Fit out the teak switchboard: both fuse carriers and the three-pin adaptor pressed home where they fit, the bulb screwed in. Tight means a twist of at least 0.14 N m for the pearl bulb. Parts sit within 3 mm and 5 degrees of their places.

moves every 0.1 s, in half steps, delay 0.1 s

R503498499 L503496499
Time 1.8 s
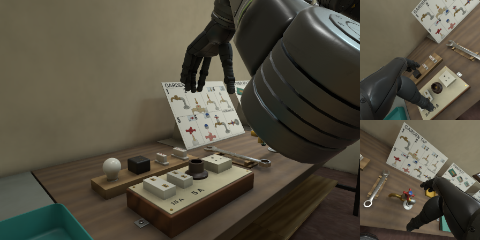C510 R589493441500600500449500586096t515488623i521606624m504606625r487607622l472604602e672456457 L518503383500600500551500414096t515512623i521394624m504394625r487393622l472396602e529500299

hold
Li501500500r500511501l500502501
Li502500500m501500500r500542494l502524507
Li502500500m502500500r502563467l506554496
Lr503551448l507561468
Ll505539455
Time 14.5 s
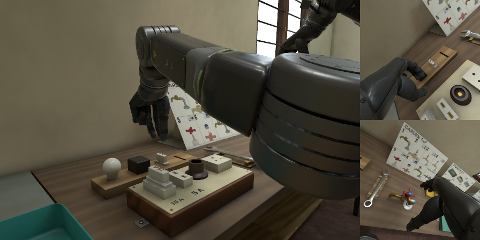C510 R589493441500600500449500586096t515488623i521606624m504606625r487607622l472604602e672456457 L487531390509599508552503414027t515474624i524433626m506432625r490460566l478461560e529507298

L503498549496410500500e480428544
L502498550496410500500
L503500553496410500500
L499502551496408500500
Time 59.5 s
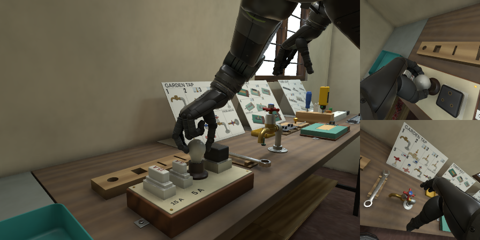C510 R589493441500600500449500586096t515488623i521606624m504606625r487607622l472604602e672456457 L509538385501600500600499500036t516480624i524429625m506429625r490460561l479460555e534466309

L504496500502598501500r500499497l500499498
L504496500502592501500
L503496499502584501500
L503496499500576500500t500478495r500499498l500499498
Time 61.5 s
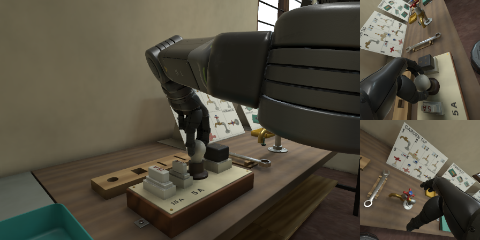C510 R590493441500600500449500586096t515488623i521606624m504606625r487607622l472604602e672456457 L510538385500600499467499406045t514484625i524424626m506424625r490457556l478459551e531496295

L501498498500410500500l501500504
L503498499500418500500r500500504l501500502
L502498501502422501500r500500502l500500502
L503496502502426501500r500500502
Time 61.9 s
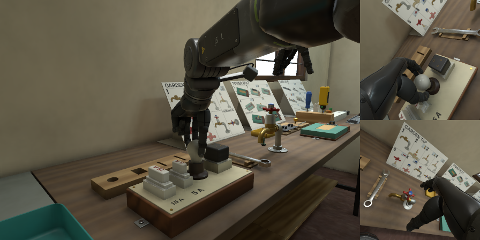C510 R590493441500600500449500586096t515488623i521606624m504606625r487607622l472604602e672456457 L509538385501600499532499405050t515486625i524421626m506421625r490459563l479460556e540478289

L503498502500428500500e496480518
L502498501502426501500r500500502l500500502e481508519
L500498500502418501500r500501501
L500496500499410502500r500501501
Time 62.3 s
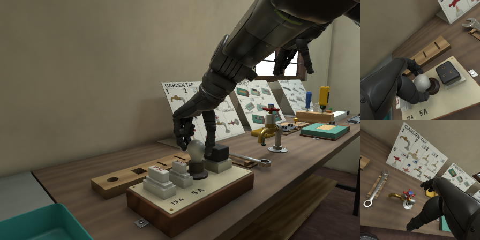C510 R590493441500600500449500586096t515488623i521606624m504606625r487607622l472604602e672456457 L510539386501600499576499434050t515486625i524421626m506420625r490459565l478460558e540471293

L503496499499404502500e466480580
L503498499500402500500
L502498501500402500500l501501500
L502498501500396500500
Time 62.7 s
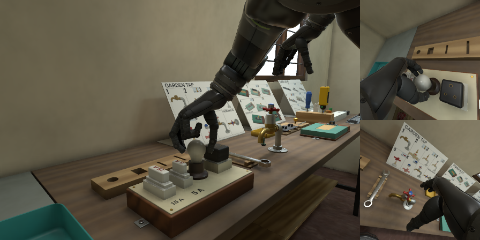C510 R589493441500600500449500586096t515488623i521606624m504606625r487607622l472604602e672456457 L509538385500600499600500496050t515486625i524421626m506420625r490460566l478460559e533467308

L503498499500398500500t500496500i500504500m500504500
L503498499500414500500t500495500i500505500m500505500
L503496499500440500500t500495500i500505500m500505500
L503496499502468501500t500495500i500506500m500505500
